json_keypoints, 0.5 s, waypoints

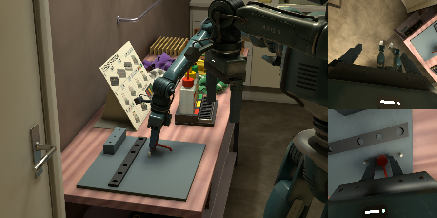R 388 -438 48, 14 -9 -99, -53 -85 0, 40. L 437 202 438, 0 0 -100, 0 -100 0, 110. Base. Camera 909 1178 884, -30 -87 -39, -95 33 0
{"right": {"points": [370.8, -427.3, 166.0, 403.3, -412.0, 47.6, 371.8, -463.0, 47.6]}, "left": {"points": [436.6, 201.9, 558.0, 436.7, 136.8, 438.0, 436.6, 266.8, 437.9]}, "base": [0.0, 0.0, 0.000]}

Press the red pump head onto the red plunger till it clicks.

{"right": {"points": [371.6, -427.3, 160.4, 400.6, -418.0, 42.1, 376.5, -457.0, 42.0]}, "left": {"points": [436.4, 202.0, 558.1, 436.4, 136.9, 438.1, 436.4, 266.9, 438.0]}}
